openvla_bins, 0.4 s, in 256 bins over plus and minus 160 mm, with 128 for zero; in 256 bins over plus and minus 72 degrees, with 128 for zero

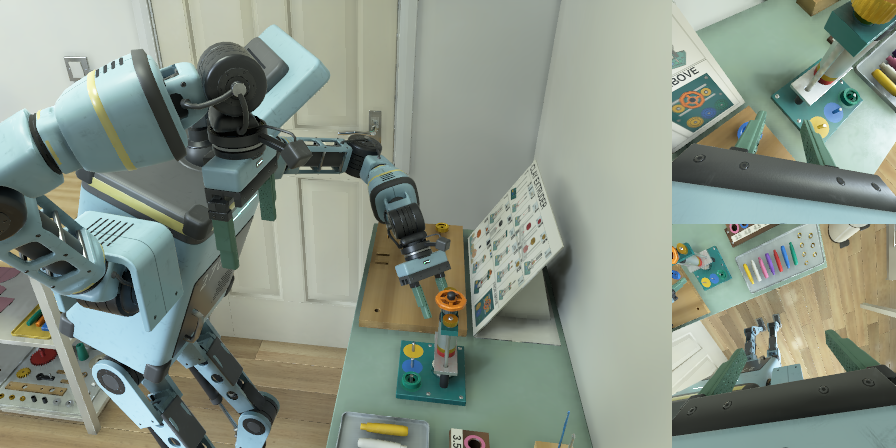R -113 13 745, 2 85 52, -30 50 -81, 110. L 226 189 1258, 32 94 -9, -88 26 -40, 49. Base. Camera 904, -2 -85 -52

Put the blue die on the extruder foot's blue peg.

128 128 128 128 128 128 255 152 126 154 128 129 129 113 128 128 128
